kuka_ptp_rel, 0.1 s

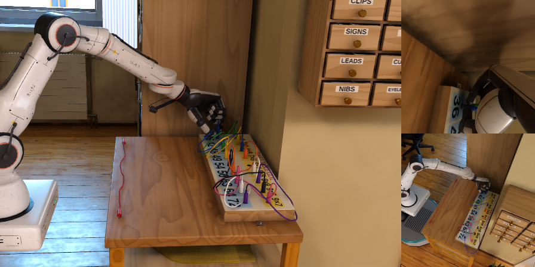R joints -36 27 95 -77 22 22, 725 355 828, 56 -38 -73, 57 82 0, 0, tips 25 51 155, 26 81 157, 9 64 89, -14 61 79, -31 60 72. Torso joints 332. Base. Camera 454 -1250 1438, 12 93 -35, 99 -11 5

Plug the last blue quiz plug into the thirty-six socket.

PTP_REL {A1 0.02, A2 -0.02, A3 -0.01, A4 0.07, A5 -0.01, A6 -0.08}
GRIP(2.5)
SET_index({index_x 0.1, index_y 0.9, index_z 0.0})
SET_middle({middle_x 0.0, middle_y -0.5, middle_z 2.5})
SET_ring({ring_x 0.1, ring_y -0.7, ring_z 1.1})
SET_little({little_x 0.2, little_y -0.4, little_z 1.2})
